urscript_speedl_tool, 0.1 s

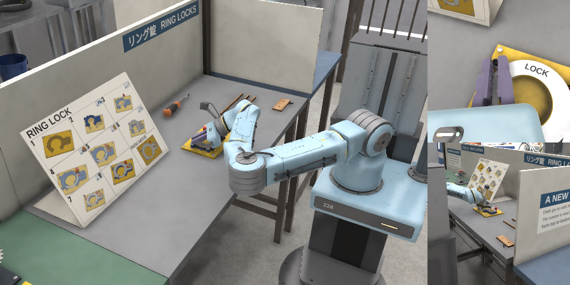R -63 791 1210, -88 47 -4, -4 1 100, 8. Camera 1679, 0 55 83, 100 0 0

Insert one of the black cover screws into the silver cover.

speedl(in_tool([0.000, 0.000, 0.000, 0.00, 0.00, 0.00]), a=5)
rq_move(253)
